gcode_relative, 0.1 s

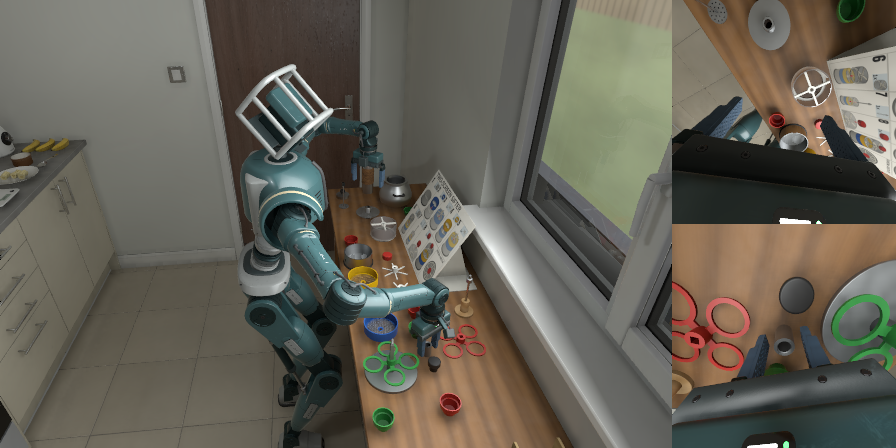R 416 -393 29, -1 0 -100, -87 -50 1, 45. L 349 303 233, 0 1 -100, 77 -64 -1, 110. Base. Camera 80 -1322 1057, 7 85 -53, 99 -10 -3

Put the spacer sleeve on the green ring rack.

T1 G91 G1 X0.0 Y0.0 Z0.0 A0.0 B0.0 C0.0 S19.7
